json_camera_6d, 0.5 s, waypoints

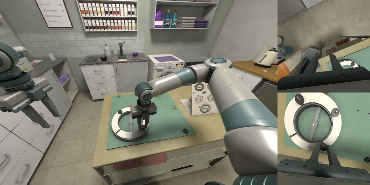R 25 206 563, 0 80 59, 97 -15 20, 31. L -370 115 391, 0 80 60, 9 -60 80, 44. Base. Camera 1417, 0 -80 -60
{"right": {"position": [0.025, 0.206, 0.563], "rotation": [-0.254, -0.574, 0.779, 0.967, -0.151, 0.204], "gripper": 0.031}, "left": {"position": [-0.370, 0.115, 0.391], "rotation": [-0.996, -0.053, 0.068, 0.087, -0.595, 0.799], "gripper": 0.044}, "base": [0.000, 0.000, 0.000]}

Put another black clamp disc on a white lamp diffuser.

{"right": {"position": [0.026, 0.208, 0.564], "rotation": [-0.255, -0.575, 0.777, 0.967, -0.152, 0.205], "gripper": 0.000}, "left": {"position": [-0.369, 0.115, 0.391], "rotation": [-0.996, -0.054, 0.068, 0.087, -0.595, 0.799], "gripper": 0.044}, "base": [0.000, 0.000, -0.001]}
